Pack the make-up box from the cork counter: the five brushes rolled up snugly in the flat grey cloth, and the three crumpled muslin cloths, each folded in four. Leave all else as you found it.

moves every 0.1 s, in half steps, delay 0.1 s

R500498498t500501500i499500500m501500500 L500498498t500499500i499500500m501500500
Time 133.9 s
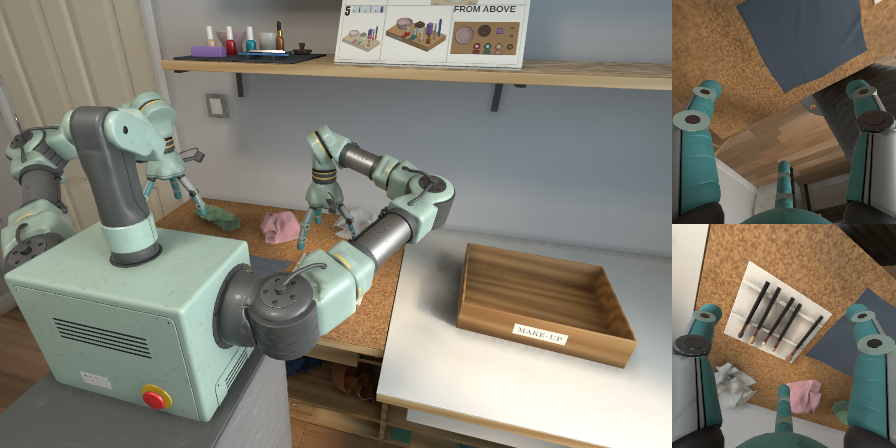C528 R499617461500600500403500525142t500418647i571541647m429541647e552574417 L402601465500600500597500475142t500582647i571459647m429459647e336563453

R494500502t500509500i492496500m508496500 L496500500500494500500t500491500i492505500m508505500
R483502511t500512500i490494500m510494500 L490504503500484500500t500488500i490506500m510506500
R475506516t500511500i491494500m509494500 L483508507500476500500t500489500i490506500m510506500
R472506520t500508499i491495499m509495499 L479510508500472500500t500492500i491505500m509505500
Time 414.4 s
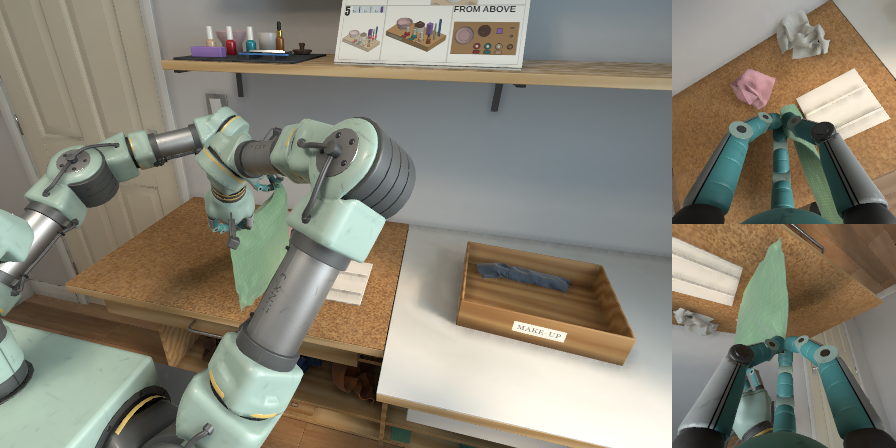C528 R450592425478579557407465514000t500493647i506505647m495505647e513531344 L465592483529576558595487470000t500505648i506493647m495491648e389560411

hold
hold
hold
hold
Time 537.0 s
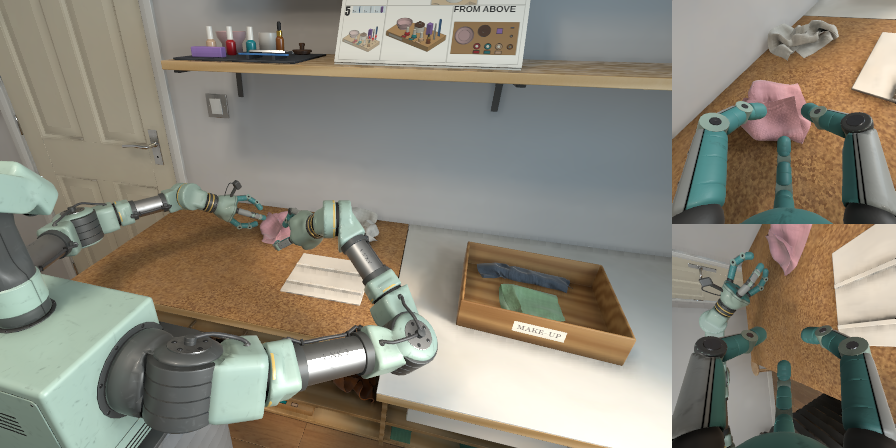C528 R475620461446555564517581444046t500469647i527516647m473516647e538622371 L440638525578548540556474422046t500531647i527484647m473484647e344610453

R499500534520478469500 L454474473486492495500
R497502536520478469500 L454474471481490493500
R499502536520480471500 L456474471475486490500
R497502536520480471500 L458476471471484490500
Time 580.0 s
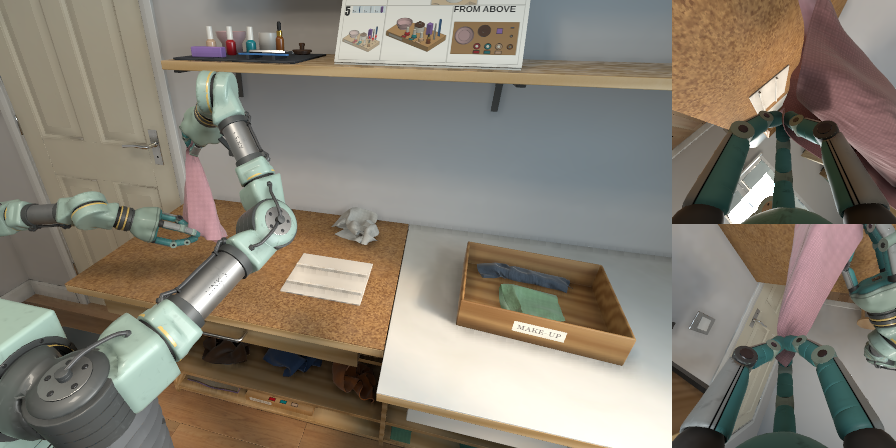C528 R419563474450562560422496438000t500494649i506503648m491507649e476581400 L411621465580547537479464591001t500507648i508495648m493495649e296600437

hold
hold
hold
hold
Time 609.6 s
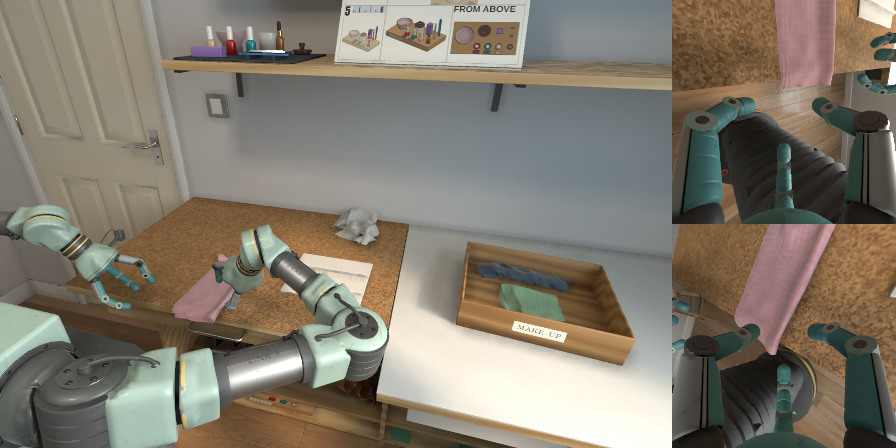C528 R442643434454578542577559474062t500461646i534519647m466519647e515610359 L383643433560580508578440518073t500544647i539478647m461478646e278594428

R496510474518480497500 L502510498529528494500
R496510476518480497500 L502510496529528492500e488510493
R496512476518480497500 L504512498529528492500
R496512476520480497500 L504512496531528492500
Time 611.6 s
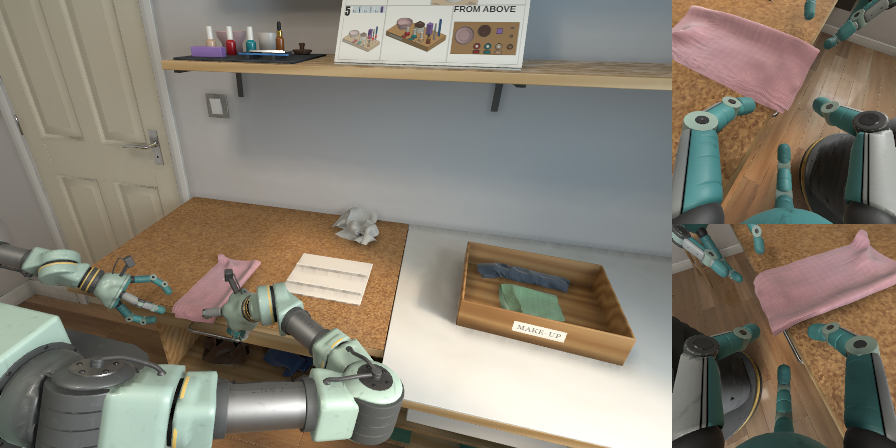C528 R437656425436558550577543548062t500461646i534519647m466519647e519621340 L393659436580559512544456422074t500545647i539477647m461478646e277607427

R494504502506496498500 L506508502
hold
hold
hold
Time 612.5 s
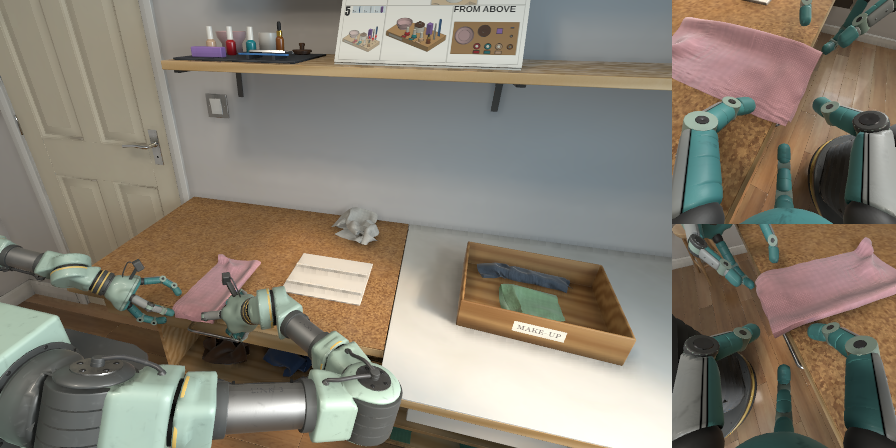C528 R437658426435557550576541551062t500461646i534519647m466519647e518622341 L400661437581558512541459418074t500545647i539477647m461478646e284611431

L534498501
L530498498
L528496496
L524496496
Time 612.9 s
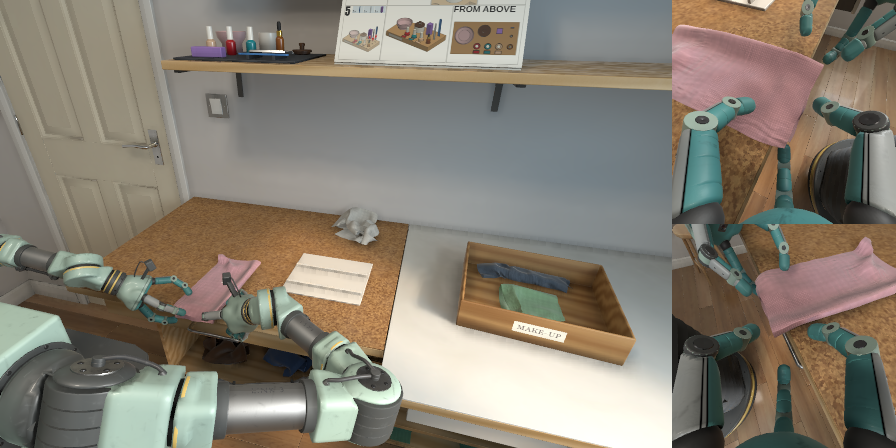C528 R437658426435557550576541551062t500461646i534519647m466519647e519622341 L405661438581558512541459418074t500545647i539477647m461478646e289612433

L522496496
L516496495
L512496497t500497500i497502500m503501500
L504494496t500496499i495503499m504503500
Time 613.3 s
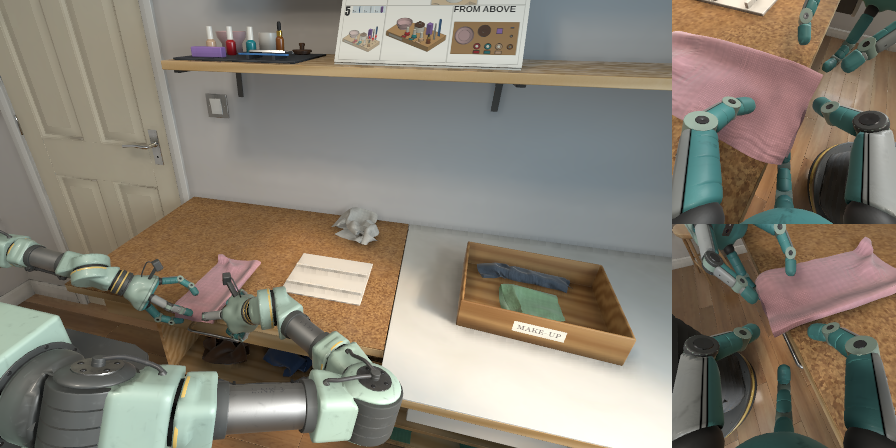C528 R437658426435557550576541551062t500461646i534519647m466519647e519622341 L409661437581558512541459418074t500545647i539477647m461478646e293614435

L500490498500498500500t500497500i497502500m502501500
L496490498500496502500i499501500
L496490498t500495499i495503499m505503499
L494492498500496504500t500497500i497502500m503502500
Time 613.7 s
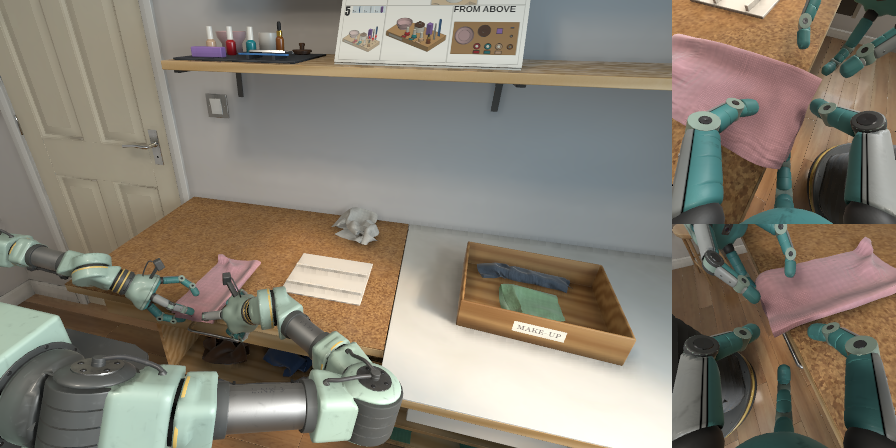C528 R437658426435557550576541551062t500461646i534519647m466519647e519622341 L410660437581558513542460419067t500541647i535480646m464479646e293613435

L496492498500496502500t500495500i496502500m504502500
L494492498500496502500t500496501i497502501m503502501
L494492498500496502500t500495500i496502500m504502500
Lt500495500i496502500m504502500
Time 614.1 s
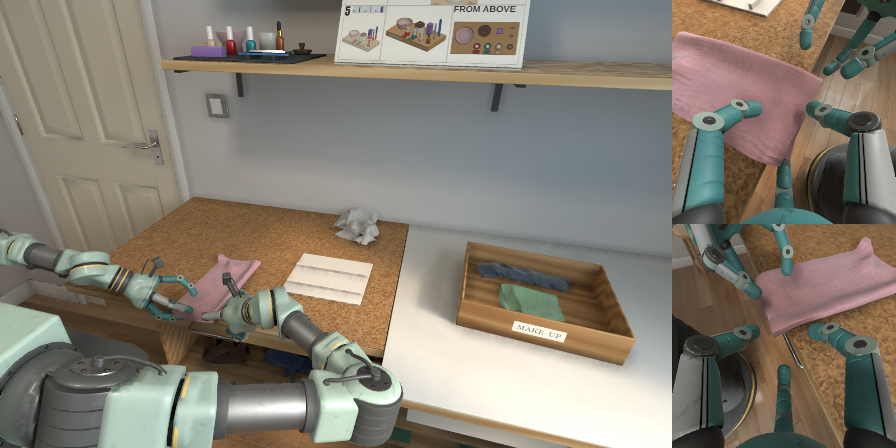C528 R437658426435557550576541551062t500461646i534519647m466519647e519622341 L409659437579559515545460420056t500536647i531482646m468482646e294613435

L494494498500496502500t500495500i496503500m504502500
L494496498498496502500t500495500i496502500m504502500
L494496498498496504500t500495500i496502500m507504500
L494496500t500495500i496502500m504502500
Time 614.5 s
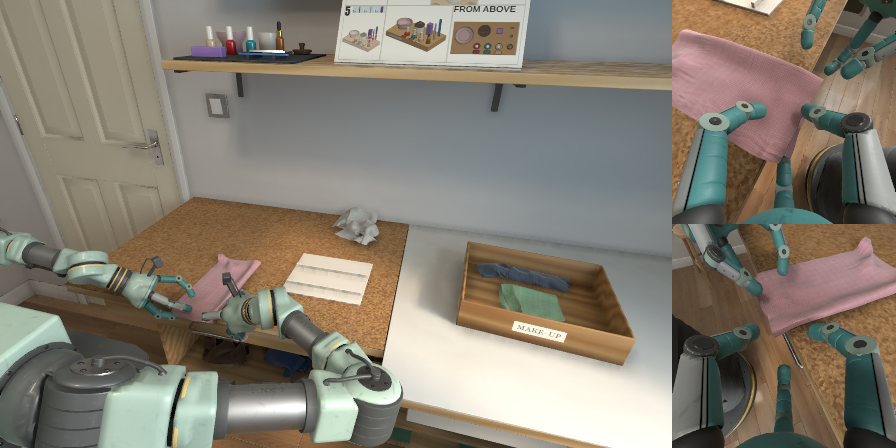C528 R437658426435557550576541551062t500461646i534519647m466519647e519622341 L409658437578560516547460421045t500530647i526485647m473484646e293612435

L494496498500496502500t500495500i493504500m506504500
L494498498500496502500t500495500i496502500
L494498498500496502500t500495500i496503500m507504500
L494498498500496502500t500495500i496503500m504502500
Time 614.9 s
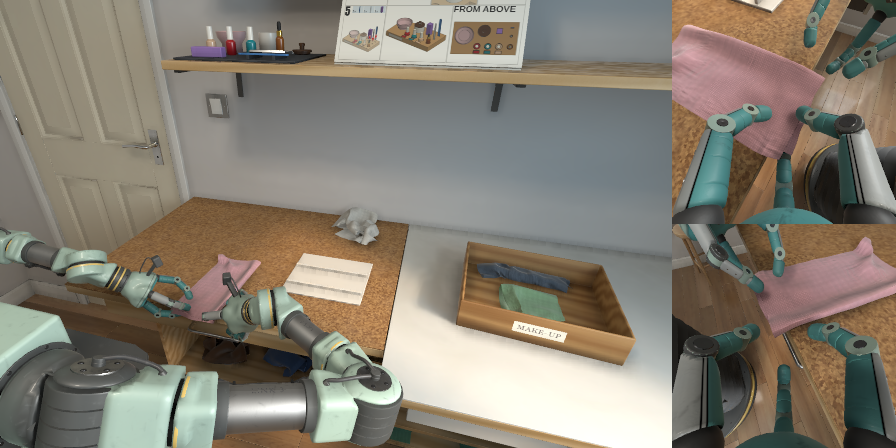C528 R437658426435557550576541551062t500461646i534519647m466519647e519622341 L408658437577562518550461423030t500523647i520488647m480488646e293612435

L494498498500496502500t500495500i496503500m504502500
L494500498500496502500t500495500i496502500m504502500e504490502
L494500498500496504500t500495500i495502500m504502500e506494502
L494500498t500495500i495502500m504503500e504492502
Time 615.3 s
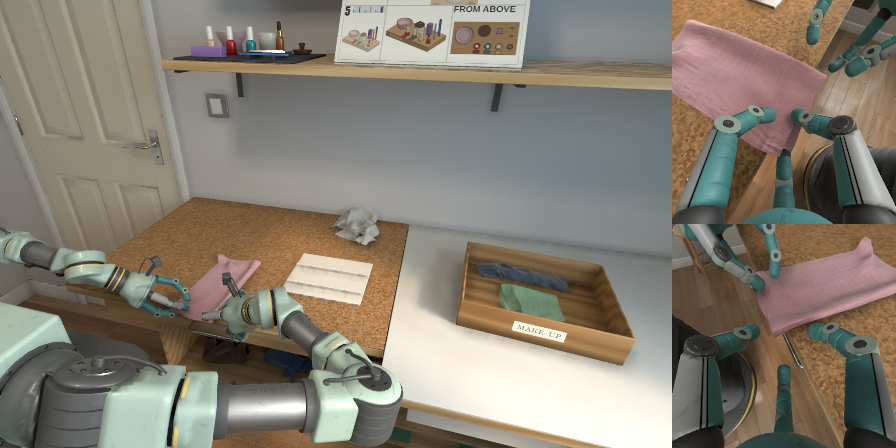C528 R437658426435557550576541551062t500461646i534519647m466519647e519622341 L407659437575563519552461424019t500516647i516491647m485491647e294611435

L492502497t500495500i495503500m504503500
L494500498500498502500t500495500i495503500m504503500
Lt500495500i495503500m505502500
Lt500495500i495503500m505502500
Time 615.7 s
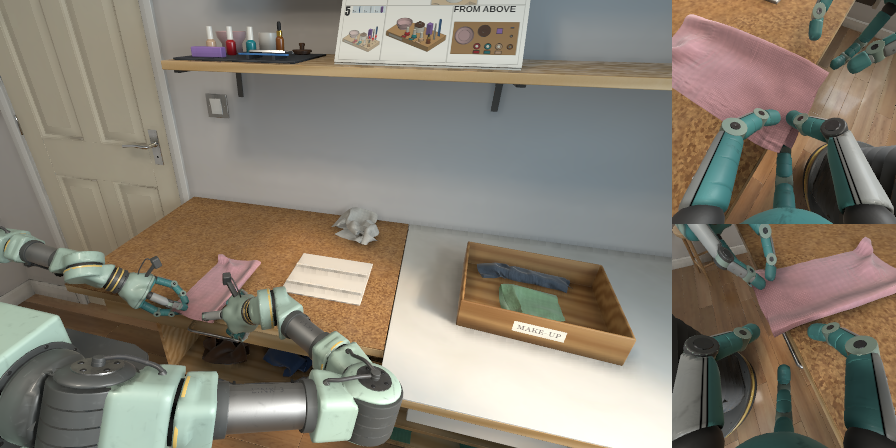C528 R437658426435557550576541551062t500461646i534519647m466519647e519622341 L406659437574564520554462425007t500510647i510494647m489494647e294610435

Lt500495500i495503500m505503500
Lt500494500i494503499m506504499
Lt500494499i493504498m508505498
Li492504498m504502498
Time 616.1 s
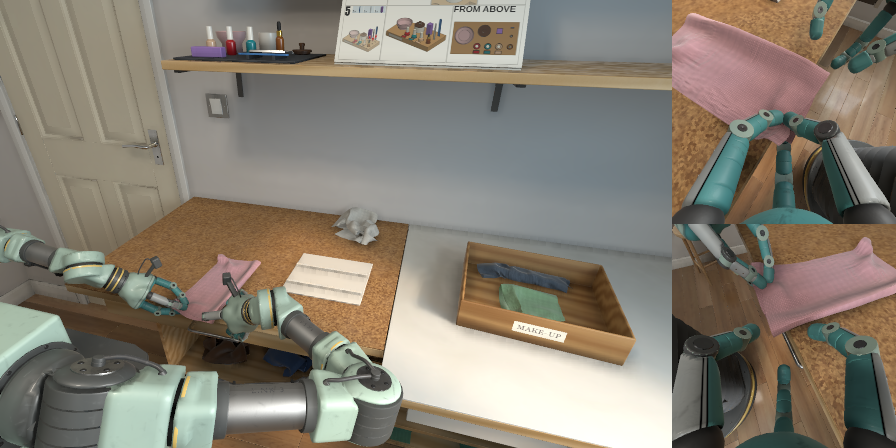C528 R437658426435557550576541551062t500461646i534519647m466519647e519622341 L406659437574564520554462425002t500507648i508496648m490494649e294610436

Lt500493496i491504495m510507494
Lt500488494i485507491m516510490
Lt500485492i481509488m521513487
Lt500487493i483508490m518512489
Lt500491496i489505494m513509493
R488498505 Lt500492496
R475500516
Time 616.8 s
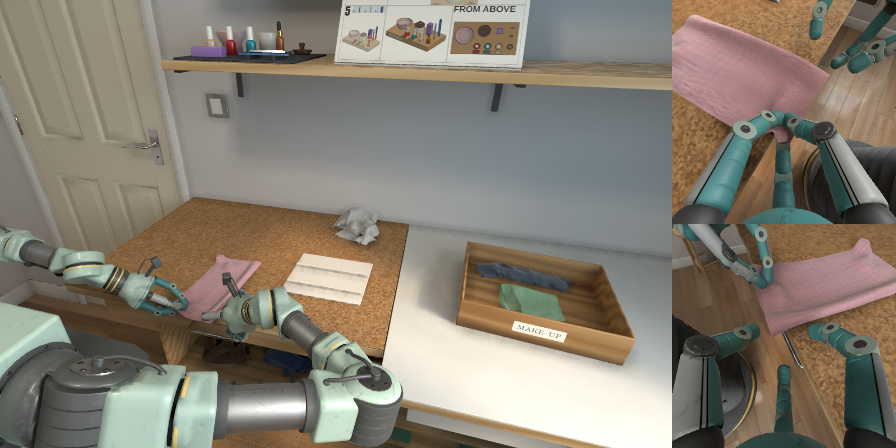C528 R436658426435557550576541551062t500461646i534519647m466519647e518622341 L406659437574564520554462425001t500505648i507497649m490493649e294610436

R462500523
R460500525
R462498521
R467498518
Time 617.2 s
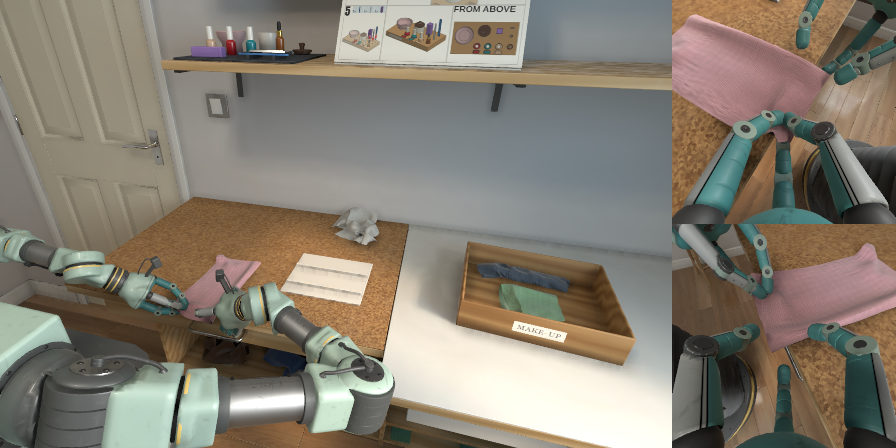C528 R431658430435557550575541551062t500461646i534519647m466519647e516624347 L406659437574564520554462425001t500505648i507497649m490493649e294610436

R471496514
R471496512
R473496510
R475496508
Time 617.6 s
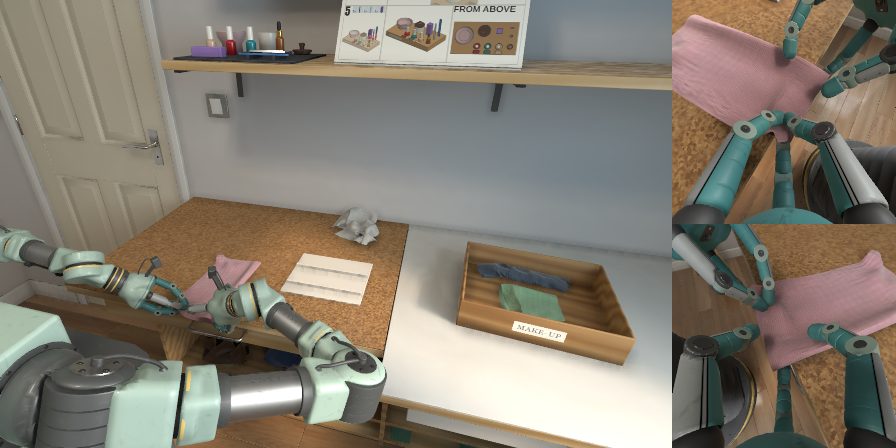C528 R426658432435557550575541551062t500461646i534519647m466519647e514626352 L406659437574564520554462425001t500505648i507497649m490493649e294610436

R479496506
R484496505t500501500i498499500m502499500
Rt500502499i497498499m503498499
R496496500498502498500t500501500i499499500m501500500
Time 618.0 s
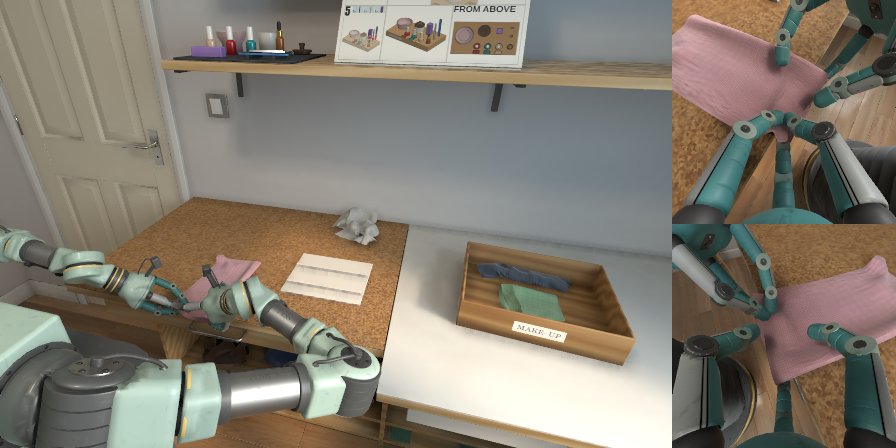C528 R423658434435557550576541551060t500462646i532519647m468519646e512628356 L406659437574564520554462425001t500505648i507497649m490493649e294610436

R500496498498504498500t500504500i496498500m504498500
R500496496498504498500i496498500
R500496496498504498500t500504500i496498500m504498500
R500498496498504498500t500504500i496498500m504498500
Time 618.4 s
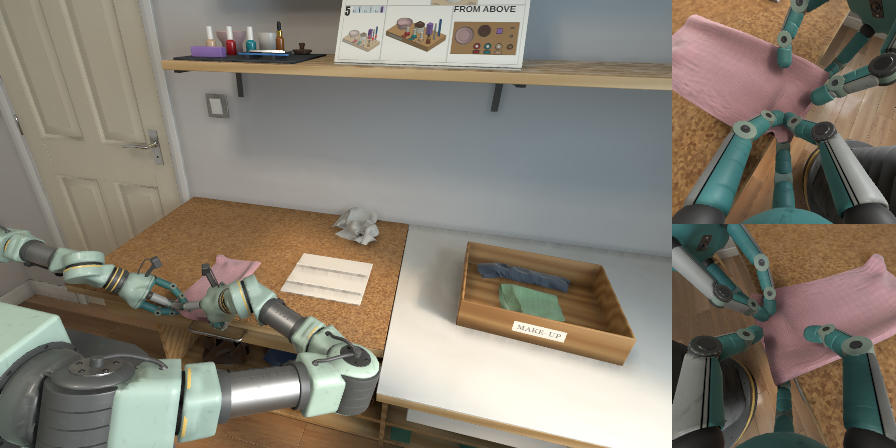C528 R423658434437558551577540549052t500465646i529517646m471517646e512628357 L406659437574564520554462425001t500505648i507497649m490493649e294610436

R502498496498504498500t500504500i496498500m504498500
R502498496498504498500t500504500i496498500m504498500
R502498496498504498500t500504500i496498500m504497500
R502498496498504498500t500504500i496498500m504497500
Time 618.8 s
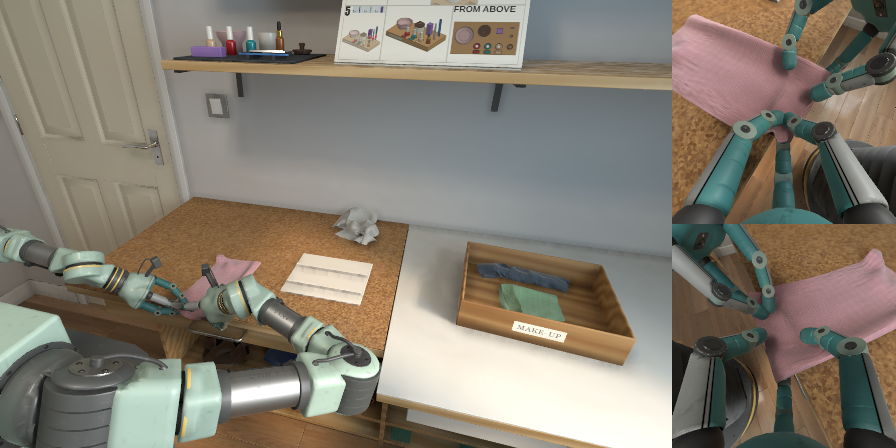C528 R423658433439560552579540547042t500470646i525514646m475515646e512627356 L406659437574564520554462425001t500505648i507497649m490493649e294610436

R502498496498504498500t500504500i496497500m504498500
R502498496498504498500t500505500i496497500m504498500
R502500496498504496500i496497500m504498500
R502500496498504498500t500505500i496498500m504498500
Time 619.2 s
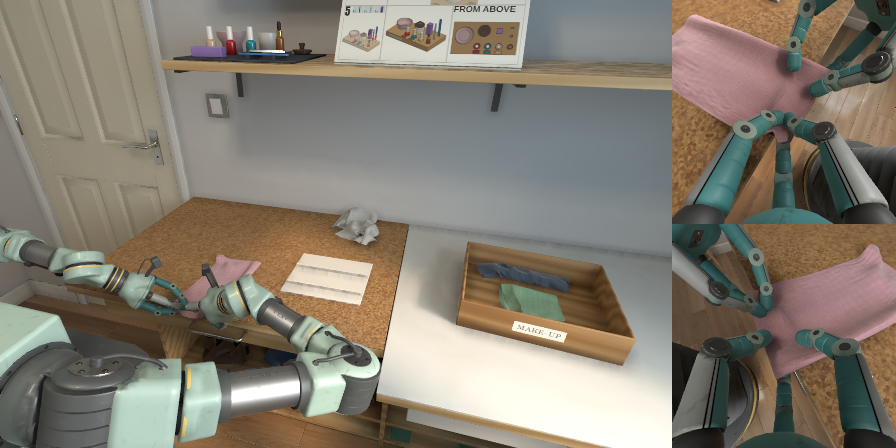C528 R424658433441561553580540545031t500476646i520511647m480512646e512627356 L406659437574564520554462425001t500505648i507497649m490493649e294610436

R500500496498504498500i496498500m504498500
R500500496498504498500t500504500i496498500m504497500
R502500496498504498500t500504500i496498500m504497500
R502500494498504498500t500504500i496498500m504497500
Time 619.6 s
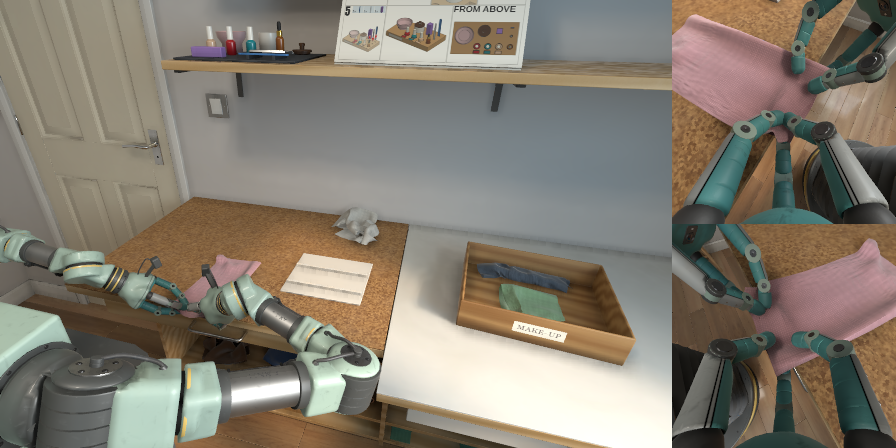C528 R425658433443562553582539542021t500481646i516509647m484509647e512627356 L406659437574564520554462425001t500505648i507497649m490493649e294610436

R502500494498504498500t500504500i496498500m504498500
R500500494498504498500t500504500i496497500m505498500
R500500496498504498500t500504500i495497500m505498500
Rt500504501i495497500m505497500
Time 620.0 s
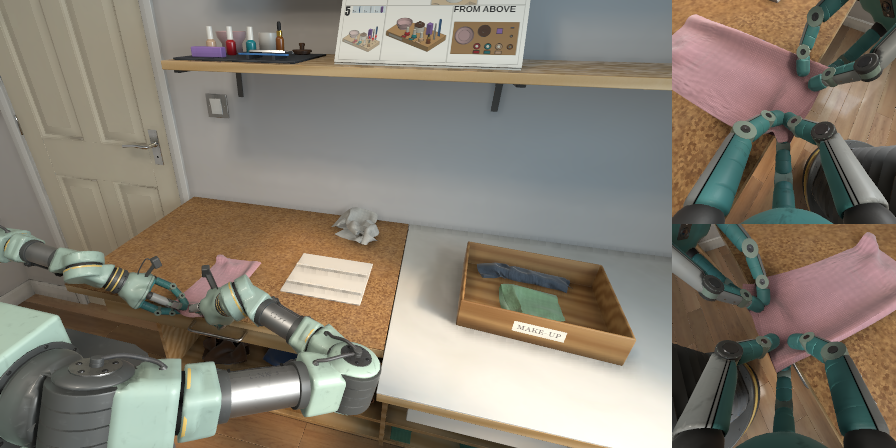C528 R425659432445564554583539540011t500486646i511506647m489507647e512627356 L406659437574564520554462425001t500505648i507497649m490493649e294610436

Rt500504501i495497500m505497500
Rt500505500i495497500m505497500
Rt500506499i494497499m506497499
Rt500506499i492497498m507496498
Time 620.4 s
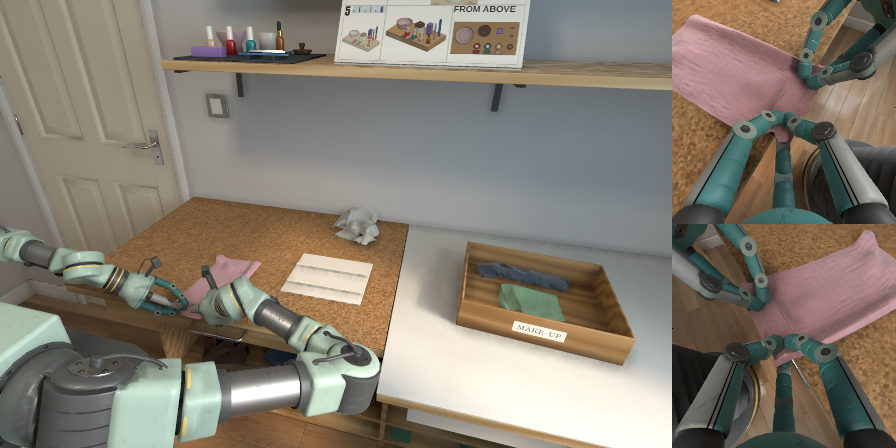C528 R426659432445564554584538539003t500490647i509504649m492505648e512627356 L406659437574564520554462425001t500505648i507497649m490493649e294610436

Rt500507499i493497498m504498498
Rt500505498i491496496m508495496
Rt500510495i485493492m514492492
Rt500514492i480489487m520488488
Ri479489487m521488487
Rt500514492
hold
R498492498498502502500 L498492498498498500500
R498484500494508504500 L498482498492494499500
R498472500492512505500 L500472500490490499500
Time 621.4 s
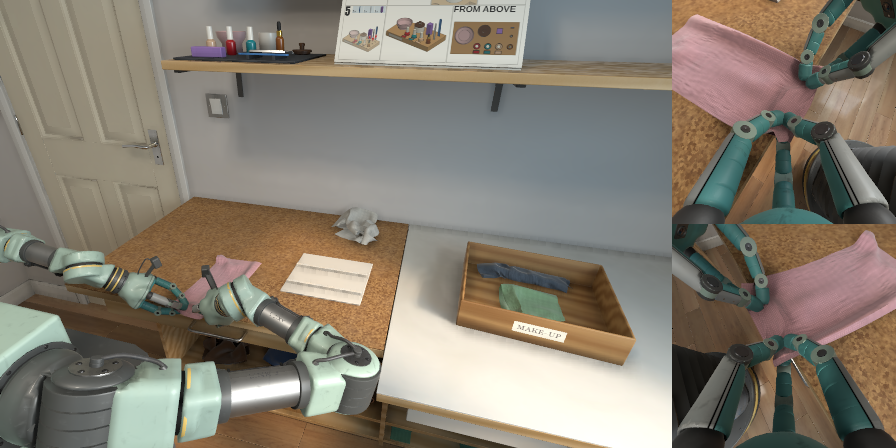C528 R425658432445564554584539538001t500492648i508503649m492504649e512627357 L406659437574565520554461426001t500505648i507497649m490493649e294610436

R498466500489514507500 L500466502488490499500
R498462502489512507500 L500462502488490499500
R498458504489512507500i480491487 L500458502486490499500
R498456504489512507500 L500456504486490499500t500491495i488506493
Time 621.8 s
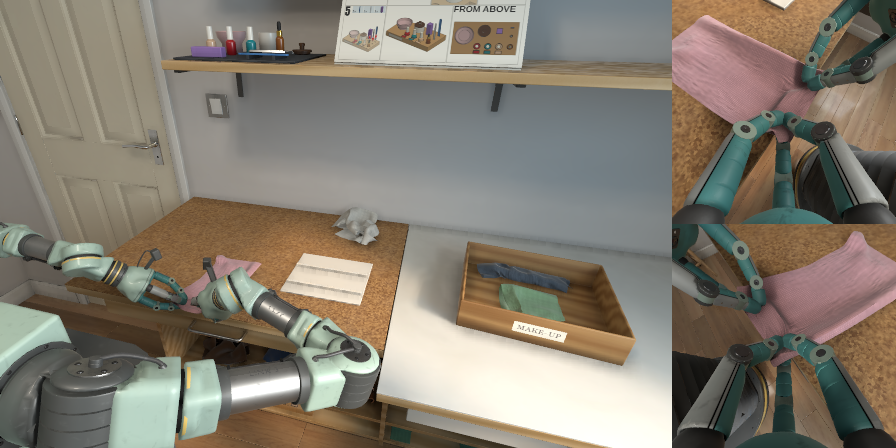C528 R425654432447565554585544530000t500492648i507501649m492505649e512625358 L406654438573566520558457431001t500505648i507497649m490493649e294607436

R498452504491514507500 L500454506486490499500m514509492
R498450506489516509500 L499450508486488499500
R497446510485520511500 L499444510482486501500t500490495i487506493m514510492
R497440516483522513500 L501438516480482501500i487506492
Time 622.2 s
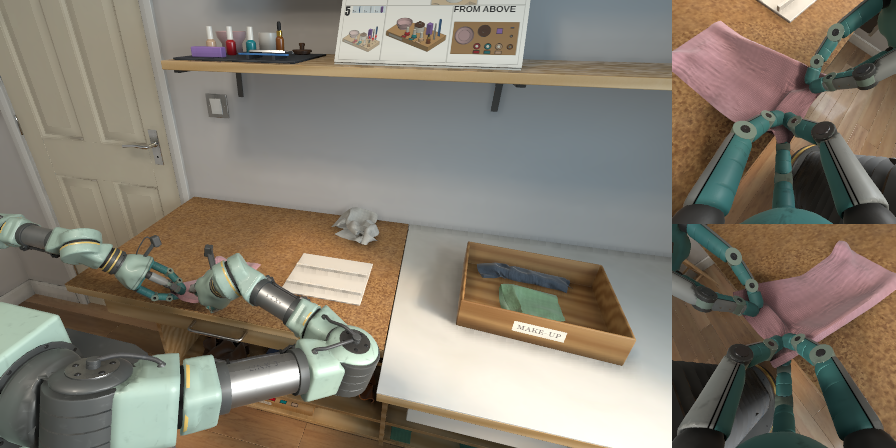C528 R425646433448566554584550520000t500492648i507501649m492505649e512622361 L406647439572567519562451439001t500505648i507497649m490493649e294602436

R499434520481522513500 L501434520478482500500m515510491e506454500
R498430524481522513500 L500430526478482498500i487507492e506454498
R500426528481524513500 L500426530478482498500t500489495i486507492
R498424530483524515500 L500424532478482498500
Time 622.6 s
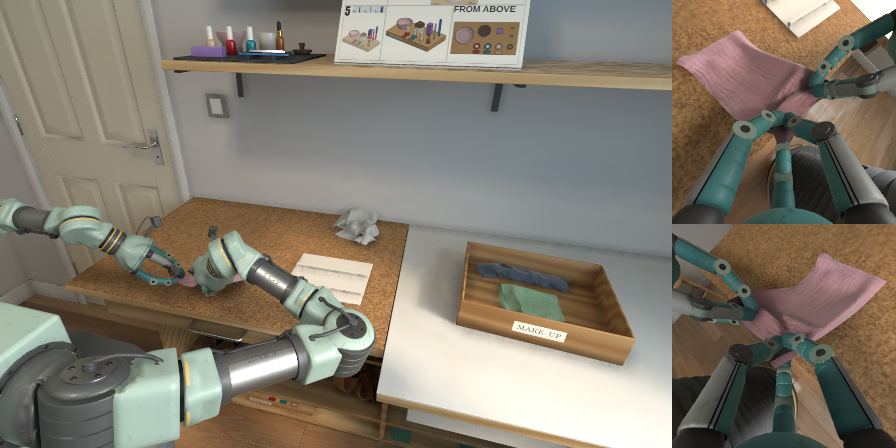C528 R425634438450568554581558501000t500492648i507501649m492505649e509615369 L406634443570570517568443455000t500505648i507497649m490493649e295592436

R498422530483524515500 L500422532478482500500t500489494m516511490
R498422532483524513500 L500422532478482500500i485508491
R500420532483522513500 L499420534478482498500t500489494
R497418536483522513500 L499418538478482498500m517511490
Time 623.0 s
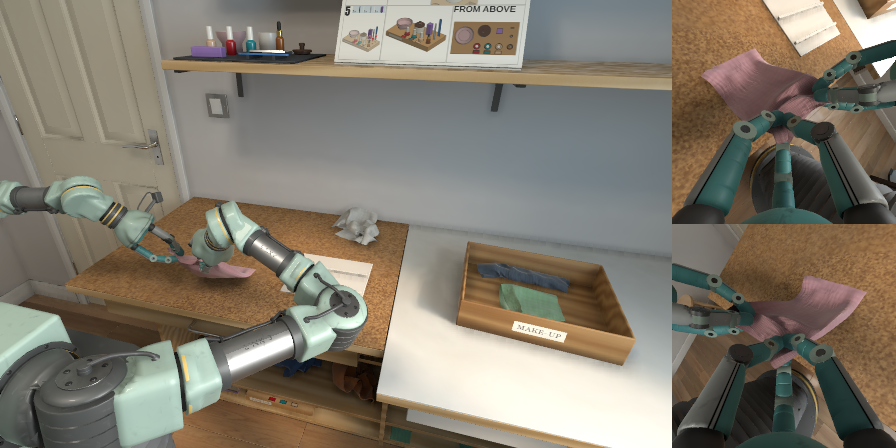C528 R425621443452570553575564483000t500492648i507501649m492505649e505607376 L406621449568572515572438471000t500505648i507497649m491493649e296585435

R497416538483522513500 L499418540478482498500m517512490
R497416540483522513500 L499416542480484499500i484508490
R497416540483522513500 L499416542480484499500t500488493m517512489
R497418540483522513500 L497416542480484499500m518512489
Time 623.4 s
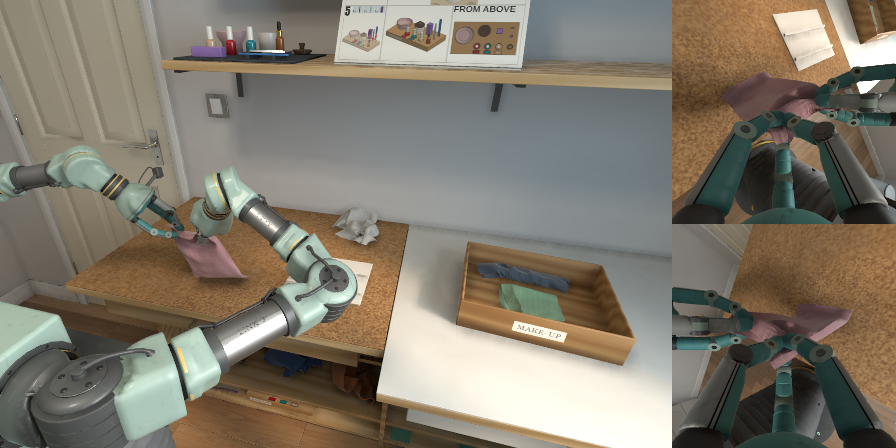C528 R425607450454572552566567466000t500492648i507501649m492505649e500597383 L406607457567573513574434487000t500505648i507497649m491493649e300579435

R495420538483522513500 L497418538480482501500
R495422536487520511500 L495424536482484501500t500487493i483509489
R494424532489514507500 L496426532488488499500
R494428530494510506500 L496428532492492499500m519513488
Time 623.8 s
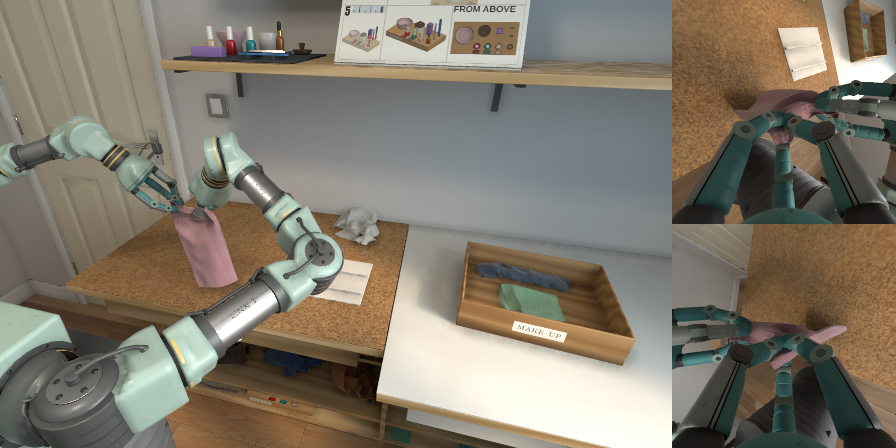C528 R424594457454574550556567452000t500492648i507501649m492505649e494587388 L406594464566574510575433502000t500505648i507497649m491493649e304572434

R494430528494508504500 L496430530494494500500
R494432528496508504500 L494430528492494499500t500486493i482509489
R494432526496508504500 L494434526492494499500i482509488
R494434524496510506500 L492434523492494499500t500486492m520513487
